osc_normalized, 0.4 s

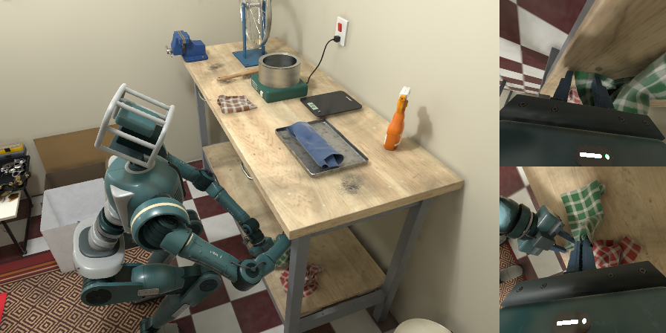R 545 -133 395, 7 43 -90, 98 -18 -1, 3. L 481 -112 264, 26 -51 -82, 92 38 6, 38. Base. Camera 42 -1081 1647, 27 75 -61, 94 -34 -1

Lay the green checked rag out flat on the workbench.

[0.000, 0.000, 0.000, 0.000, 0.000, 0.000, 0.93, 0.000, -0.001, -0.018, 0.000, 0.000, 0.000, 0.32, 0.000, 0.000, 0.000]
